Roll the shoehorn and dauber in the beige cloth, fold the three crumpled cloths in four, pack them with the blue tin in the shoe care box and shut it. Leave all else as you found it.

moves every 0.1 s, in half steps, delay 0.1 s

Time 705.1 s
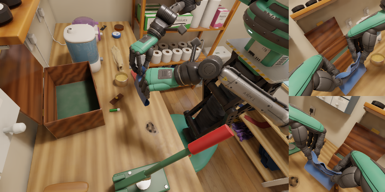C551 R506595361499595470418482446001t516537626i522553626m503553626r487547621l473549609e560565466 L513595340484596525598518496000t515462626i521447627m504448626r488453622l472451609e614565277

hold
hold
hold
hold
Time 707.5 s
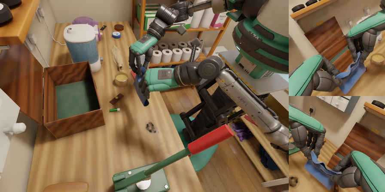C551 R506595361499595470418482445001t516537626i522553626m503553626r487547621l473549609e554579465 L513596340484596525598518496000t515462626i521446627m504448626r488453622l472451609e609578274

Re483528494 Le484530496
Re485526493 L498496498e486526497
Re487522495 Le488522497
R498498500e489516495 Le490516497
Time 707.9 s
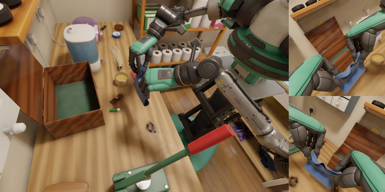C551 R506595361499596470418482445001t516537626i522553626m503553626r487547621l473549609e552584464 L513595340484596525598518496000t515462626i521447627m504448626r488453622l472451609e606584274

Re492512497 L500498496e492512497
R498498502500502500500 Le496508498
hold
hold
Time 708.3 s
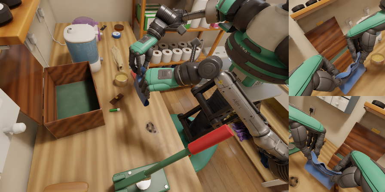C551 R506595361499595470418482446001t516537626i522553626m503553626r487547621l473549609e550586464 L513595340484596525598518496000t515462626i521447627m504448626r488453622l472451609e604586273

hold
hold
hold
B504495501
B511488503
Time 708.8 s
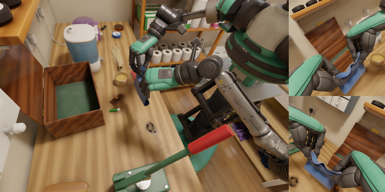C551 R506595361499595470418482446001t516537626i522553626m503553626r487547621l473549609e550586464 L513595340484596525598518496000t515462626i521447627m504448626r488453622l472451609e604586274

B521478506
R487504507 B528471508
B534464510
B538460511
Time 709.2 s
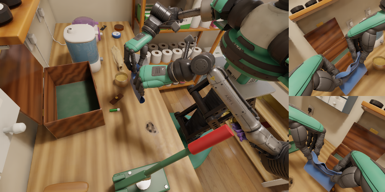C551 R496595365499596470419482444001t516537626i522553626m503553626r487547621l473549609e536586470 L504595344483595525598518498000t515462626i521447627m504448626r488453622l472451609e594586281

B540458511
B539459511
B535462510
B531467509
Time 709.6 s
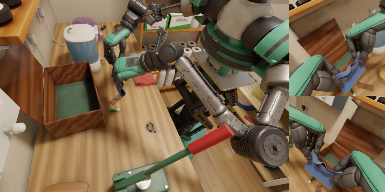C551 R476595372501595470421482442001t516537626i522553626m503553626r487547621l473549609e514586478 L485595352483596524598518501000t515462626i521447627m504448626r488453622l472451609e577586291

B525473507
B517482505
B508491503
hold
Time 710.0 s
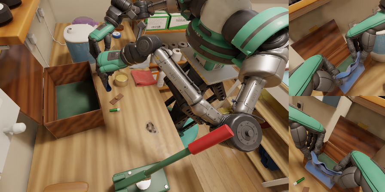C551 R464595377501595470422483440001t516537626i522553626m503553626r487547621l473549609e503586482 L473596357483596523598517503000t515462626i521447627m504448626r488453622l472451609e569586296

hold
hold
hold
hold
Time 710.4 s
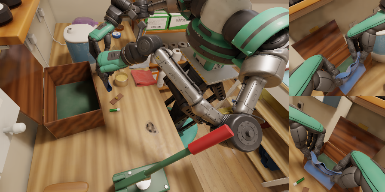C551 R466595376501596470422482440001t516537626i522553626m503553626r487547621l473549609e503586482 L475595356482595524598518503000t515462626i521447627m504448626r488453622l472451609e570586296

hold
hold
hold
hold
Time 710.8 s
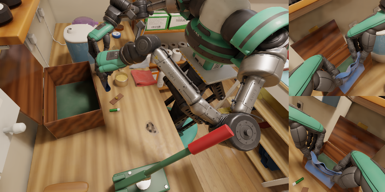C551 R465595376501596470422482440001t516537626i522553626m503553626r487547621l473549609e503586482 L474595356482596524598518503000t515462626i521447627m504448626r488453622l472451609e569586296

hold
R498500500500500500500 L498500500500500500500
R500500500 L500500500
hold
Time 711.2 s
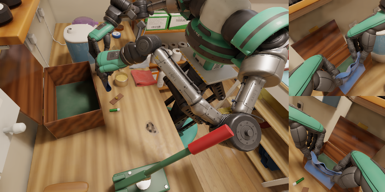C551 R465595376501596470422482440001t516537626i522553626m503553626r487547621l473549609e503586482 L474595357482596524598518502000t515462626i521447627m504448626r488453622l472451609e569586296

hold
hold
hold
Le497516510
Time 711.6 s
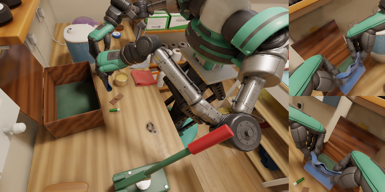C551 R465595376501595470422482440001t516537626i522553626m503553626r487547621l473549609e503586482 L474595356482595524598518503000t515462626i521447627m504448626r488453622l472451609e570586296

Le496536524
Le495550537
Le494552541
Le495538531
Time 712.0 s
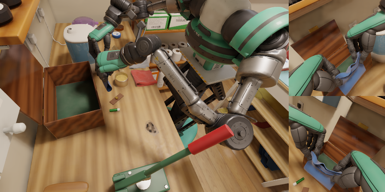C551 R465595376501595470422482440001t516537626i522553626m503553626r487547621l473549609e503586482 L474595356482595524598518503000t515462626i521447627m504448626r488453622l472451609e569594302

hold
hold
hold
R478488502502498500500 L482488504498498498500
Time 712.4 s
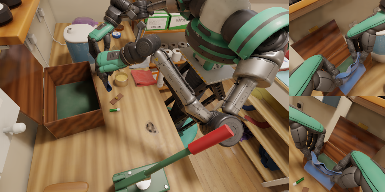C551 R465595376501595470422482440001t516537626i522553626m503553626r487547621l473549609e503586482 L474595356482595524598518503000t515462626i521447627m504448626r488453622l472451609e568596304

R458476504502496500500 L463478508498494498500
R444470505502496500500 L449472509498492498500
R442474504504496500500 L446474507500492498500
R439484494504496496500 L441482496501496494500
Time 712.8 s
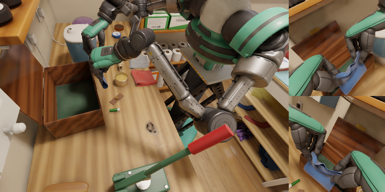C551 R457591377502596472423483438001t516537626i522552626m503553626r487547621l473549609e500583479 L467592358482596522598517506000t515462626i521447627m504448626r488453622l472451609e559593308

R436494482505498491500 L436494482503498492500
R433502472505500489500 L433502472505500489500
R437506472505500489500 L435508472505500489500
R456528482505500489500 L456528480505500489500
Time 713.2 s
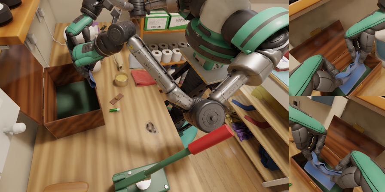C551 R445590373508596475423490437001t516537626i522552626m503553626r487547621l473549609e496579468 L454591354488596524599510508000t515462626i521447627m504448626r488453622l472451609e551588313

R479552494505500489500 L479550492503498490500
R496568500505502489500 L496564498503498490500
R500568500503502490500 L500566498503500490500
R500566500503500492500 L500566498505500489500
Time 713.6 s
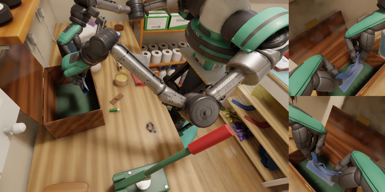C551 R441600371516596478423498437001t516537626i522552626m503553626r487547621l473549609e497582464 L450601353496596527600502508000t515462626i521447627m504448626r488453622l472451609e550590315

R498564500503500492500 L498564498503500492500
R498562500503500494500e506512497 L498564498503500494500
R500558500503500494500 L498558498501500494500
R500536502 L500538500502500496500
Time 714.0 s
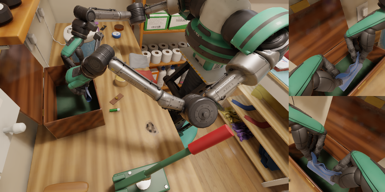C551 R441613371521596480423504437001t516536626i522552626m503553626r487547621l473549609e498585464 L450614352501596529600496508000t515462625i521447627m504448626r488453622l472451609e552593317

R500514500
hold
hold
hold
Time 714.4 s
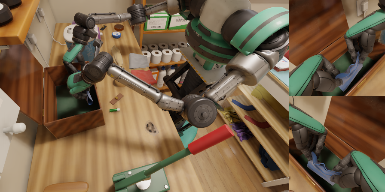C551 R441616371522595480423505437001t516536626i522552626m503553626r487547621l473549609e498585463 L450617353503595530600495508000t515462625i521447627m504448626r488453622l472451609e552594317

R500520500502500498500 L500520500500500498500
R498540500502500496500 L498540498502500496500
R498550500 L498550498
R496540498 L496540498
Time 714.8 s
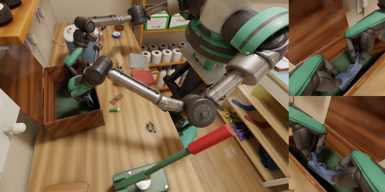C551 R440623371524595481423507437001t516536626i522552626m503553626r487547621l473549609e499587462 L450623353504595531599493508000t515462625i521447627m504448626r488453622l472451609e552595318

R492528497500500502500 L491530495498500502500
R483522494498500504500 L483520492498500504500
R475518490497500506500 L475518488497500506500
R469520489497500508500 L469518489497500508500
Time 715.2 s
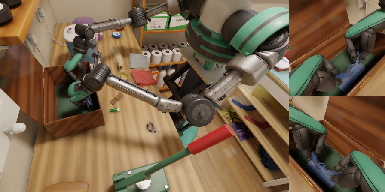C551 R437628370522595480423505437001t516536626i522552626m503553626r487547621l473549609e499589460 L447628351502596529600495508000t515462625i521447627m504448626r488453622l472451609e552596320

R467522487497500512500 L467524487495500513500
R464528485495500515500 L464528485495500515500
R464534485495500513500 L464534485495500513500
R465540487495500511500 L466538485495500511500
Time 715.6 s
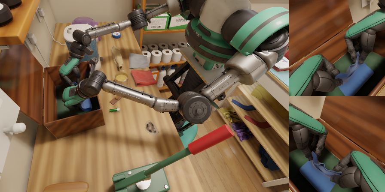C551 R430634367514596477423497437001t516537626i522552626m503553626r487547621l473549609e500589454 L439634348495596527600503508000t515462625i521447627m504448626r488453622l472451609e550596323

R469542487497500510500 L466540485495498511500
R471540489497500510500 L471540487495498511500
R481524494 L481526492
hold
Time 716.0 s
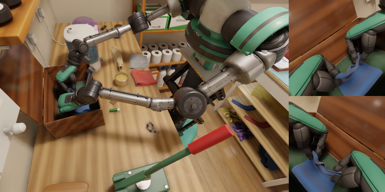C551 R424641365509596475423491437001t516537626i522552626m503553626r487547621l473549609e501589448 L433642346489596524599509508000t515462625i521447627m504448626r488453622l472451609e547595327

hold
hold
hold
R500500500
R498500500t502532486i497483492m502491495r500501500l499501500 L500500498t503470487i498519492m500507496r500499500l500499500
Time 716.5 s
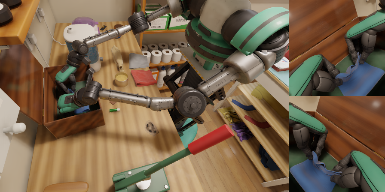C551 R424641365509596475423491437001t516537626i522552626m503553626r487547621l473549609e501589448 L433642346488596524599510508000t515462625i521447627m504448626r488453622l472451609e547595327

R496502498500500502500t501518493i498493497m501498498r500506501l499505500 L496502498t502483493i499509496m500501498r500494500l499495500
R494502497t499503498i498504499m501505499r500508500l499508500 L494502497498500502500t501499498i499497499m500494499r500486501l500491500
R492502497498500504500t499496499i498510500m500506499r500511500l500511500 L492502497t500505499i499491500m500492500r500490500l500490500
R492502497t499500499i499502499m500501499r500506500l500506500 L492502497498500504500t500502500i500498499m500497500r500496499l500495500
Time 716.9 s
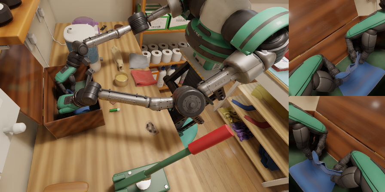C551 R423642364508596475423490437004t516537625i521556626m504557626r487553622l472555609e501589446 L432642345488597523599511508002t515461624i521444626m504445625r487444622l472445609e546595327

R492502497496500504500t499494500i499506499m500505500r500508500l501507500 L490502499499500506500t500507500i500495499m500494500r500495499l500493500
R491500495497498506500t500490500i500508499m500509500r500510500l500510500 L492502497497500508500t500510500i500492499m500491500r500491500l499489500
R491502495497500508500t500491500i500508500l500508500 L491500495497500508500r500490500l500492500
R491500495497500510500r500506500l500506500 L491500495497500508500r500494500l501494500
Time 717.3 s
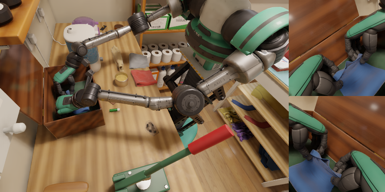C551 R421642363504596473424486437020t515530625i521565625m504564625r487564621l472566609e501589445 L430643345484596522599515508019t515470624i521436625m504436625r487436622l471434609e546595328

R489500495497500510500 L490500497497500510500
R490494497497500510500 L492496497497500510500
R494484497 L494484499
R498468500 L498468498
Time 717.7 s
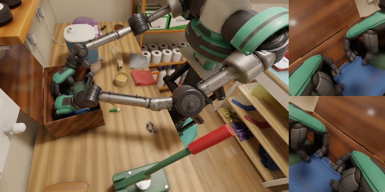C551 R419642362498596471425479438026t515527624i521567626m504568625r487567621l473570609e501590446 L428642344478595520597521508026t515474624i521433625m504433625r487432621l473431609e547595328

R500452500500500498500 L500454500500500498500
R502434502502500496500 L504436502502500496500
R506416503501500494500r500502500e482472524 L506416503501500494500e496476476
R511410505 L513412505
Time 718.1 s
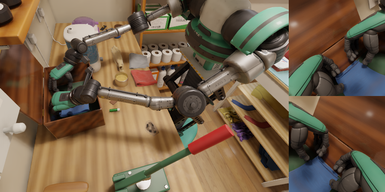C551 R419632363499596471424480438026t515527624i521567626m504568625r487567621l473570609e499587449 L428632344479596520598520508026t515474624i521433625m504433625r487432621l473431609e546593325

R517424506502500496500 L517424506502500496500
R521438508 L521438508
R519442508502500496500r500499500 L519442508502502498500
R513454507 L515456507
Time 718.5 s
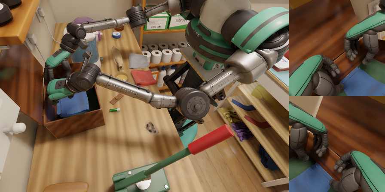C551 R422617364501596472424483438026t515526624i521567626m504568625r487569621l473570609e497584455 L432617345481596521598517508026t515474624i521433625m504433625r487432621l473431609e547590321

R508476501 L506476503
hold
L500500500500500498500
L500500500
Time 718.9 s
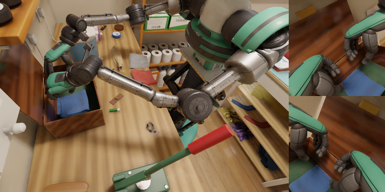C551 R424613364502596472424484438026t515526624i521567626m504568625r487568621l473570609e497583455 L433613346482596521598517507026t515474624i521433625m504433625r487432621l473431609e547590320

hold
hold
hold
R506524501502500496500t500495500i500505500m500505500r500505500l500505500 L506524503504500496500t500506500i500494500m500494500r500494500l500494500
R513550505503500492500t500489500i500511500m500511500r500511500l500511500 L513550507505500491500t500511500i500489500m500489500r500489500l500488500
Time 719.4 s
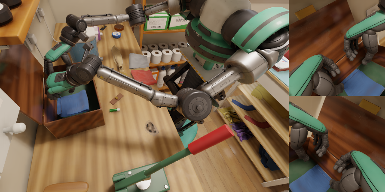C551 R424613364502596472424484437026t515526624i521567626m504568625r487568621l473570609e497583455 L433613346483596521598516507026t515474624i521432625m504432625r487432621l473430609e547590320

R517566506505500487500t500487500i500513500m500513500r500513500l500513500 L515568509505500487500t500513500i500487500m500487500r500487500
R516562504505500489500t500499500i500500499m501500500r500501500l500500499 L515566507503500490500t500501500i500499500m500499500r500499500l500500499
R514564503503500492500t500498500i500501500m500501500r500501500l500500499 L511564505503500492500t500502500i500499500m500499500r500499500l500499500
R510562503t500495500i500504500m500504500r500504500l500504500 L508562503t500504500i500496500m500496500r500496500l500495500
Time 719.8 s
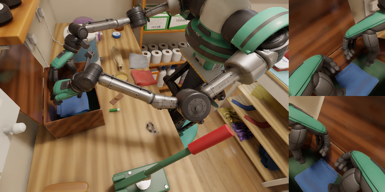C551 R427625365510596475423492437044t515517625i521576625m504577625r487577622l473578609e499587454 L436626347490596524599509508045t515483624i521423625m504423626r487422622l473422609e549594322

R506562503502500498500l500505500 L506560503502500498500i500494500m500494500r500494500
R504560504l500504500 L506560503
R504554502i500502500 L504554504
R504544500l500502500 L502544502
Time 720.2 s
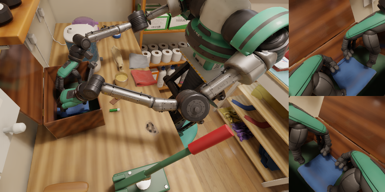C551 R428638366511596476423493437056t515511625i521582625m504582625r487582621l473583609e501591453 L438638348491596525599507508055t515488624i521418625m504418626r487417622l473416609e550597325

R502530500500500500500 L502532500
R502522502 L502524500
R500510502
R500504500 L500504500
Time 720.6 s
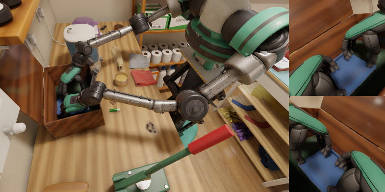C551 R429644366511596476423494437056t515511625i521582625m504582625r487582621l473585609e502593452 L438645348491596525599507508055t515488624i521418625m504418626r487417622l473416609e550598326

Lt500501500
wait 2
R496498498498500502500t500502500i500499500m500499500r500496500l500495500 L498500498498500502500t500498500i500501500m500501500r500505500l500504500
R494498497498500504500t500509499i500495499m500497499r500494500l500494500 L494500497498500504500t500492500i500504500m500502500r500506500l500506500
R491500495497500506500t500505500i500495500m500495500r500496500l500496500 L492500497497500506500t500495500i500505500m500505500r500504500l500503500
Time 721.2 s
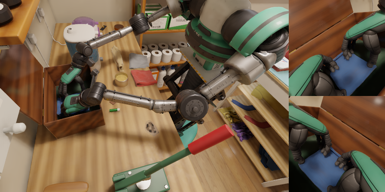C551 R428644366510596476423492437055t515512625i521582625m504582625r487581621l473582609e502593451 L437645348491596525599508508054t515487624i521418625m504418626r487420622l473418609e550598326

R489500495497500508500t500504500i500495500m500495500r500495500l500496500 L490498497497500508500t500496500i500505500m500505500r500505500l500504500
R490500497497500508500t500503500i500495500m500496500 L490498497497500508500t500497500i500505500m500505500
R492500497497498508500t500504500i500495500m500495500r500495500l500495500 L490500497497500508500i500501500m500501500r500505500l500505500
R492500497497498508500t500504500i500495500m500495500r500496500l500496500 L492500497497500508500t501488498i500506499m500503499r500504500l500504500
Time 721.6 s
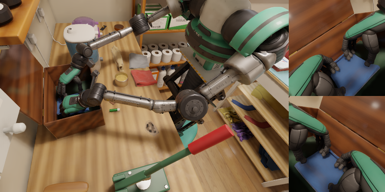C551 R426644365505596474423487437042t515518624i521575625m504576625r487575622l473577609e502593451 L435645347486596523599513508042t515482624i521424625m504424626r487425622l473423609e550598326

R491502495497500510500t500504500i500496500m500495500r500495500l500495500 L491502495497500510500t500497500i500504500m500505500r500504500
R490502497495500511500t500504500i500496500m500495500l500496500 L491502495497500510500t500497500i500504500r500504500l500504500
R492502497495500509500t500504500i500496500m500495500r500496500l500496500 L491502495497500508500t499499501i500503501m500505500r500504500l500504500
R492500497497500506500t500504500 L492502497497500508500i500504500m500505500l500504500
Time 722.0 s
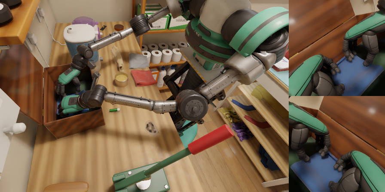C551 R424645364499596471425480437032t515523624i521569625m504570625r487570622l473572609e503594451 L433645346479596521598519507032t516476624i521429625m504428625r487430622l473428609e551599327

R494502497499500506500t500504499m500499500r500495500l500495500 L494500499497500506500i500501500m500501500r500503500l500504500
Rt501512497i500494499m500497499r500495500l500495500 L496500498t501490498i500505499m500503499r500504500l500505500
R498498500t500502500i500499500m500499500r500499500l500498500 Lt500499500i500502500m500502500r500500499l500500499
R500486500t500507498i500497499m500498499r500497500l500497500e495492507 L498488500t500496499i500503500m500502500r500499500l500498500e497494492
